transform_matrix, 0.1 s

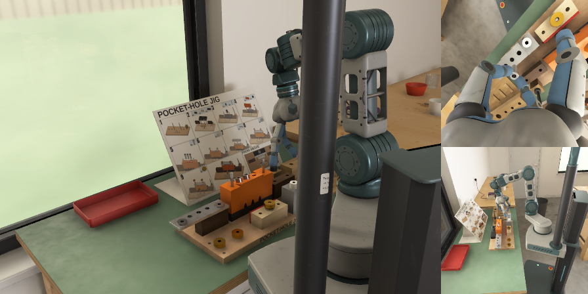R 427 -73 148, -24 -10 -97, 89 38 -26, 14, tips 0 -18 157, 103 0 153, 0 15 157, -108 0 151. Base. Camera -545 454 609, 89 -27 -37, -31 -95 -4
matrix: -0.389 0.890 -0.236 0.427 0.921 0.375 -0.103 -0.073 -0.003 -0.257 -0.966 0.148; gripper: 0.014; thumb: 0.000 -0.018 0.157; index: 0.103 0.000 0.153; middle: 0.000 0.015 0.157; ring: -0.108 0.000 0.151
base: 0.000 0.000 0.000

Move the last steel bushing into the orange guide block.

matrix: -0.389 0.889 -0.240 0.428 0.921 0.376 -0.103 -0.026 -0.002 -0.261 -0.965 0.164; gripper: 0.000; thumb: 0.000 -0.010 0.153; index: 0.097 0.000 0.156; middle: 0.000 0.001 0.149; ring: -0.109 0.000 0.151
